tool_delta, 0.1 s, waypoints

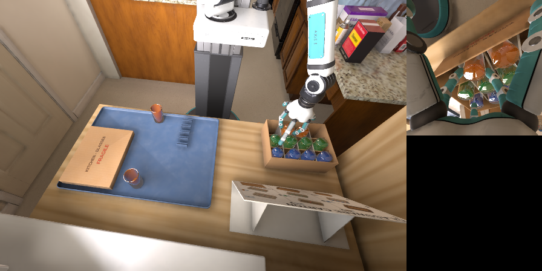R 400 657 498, 0 100 0, 1 0 -100, 158, tips 0 -118 127, 111 -36 129, 18 26 153, -69 95 129, -29 -9 153. Base. Camera 1552, 1 83 56, 100 -2 0

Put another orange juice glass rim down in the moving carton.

R500499503499500500500t500500500i500500500m495496499r500500499l505503498 B500500500
